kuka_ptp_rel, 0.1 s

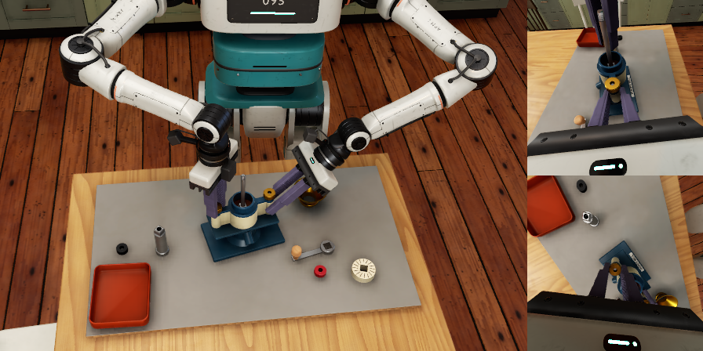R joints 88 33 -97 98 -93 82 3, 464 -132 148, 0 0 -100, -88 47 0, 26. L joints 76 43 -111 113 -121 19 11, 424 -7 104, 23 -71 -66, -95 -30 0, 22. Torso joints 387. Base. Camera 1342 -95 1254, -66 5 -75, 4 100 3

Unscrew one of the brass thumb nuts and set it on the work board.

R: PTP_REL {A1 -0.02, A2 -0.01, A3 0.02, A4 -0.14, A5 0.05, A6 -0.02, A7 -11.64}
R: GRIP(0.9)
L: PTP_REL {A1 0.02, A2 -0.04, A3 -0.02, A4 -0.04, A5 0.05, A6 -0.01, A7 -0.02}
L: GRIP(0.5)
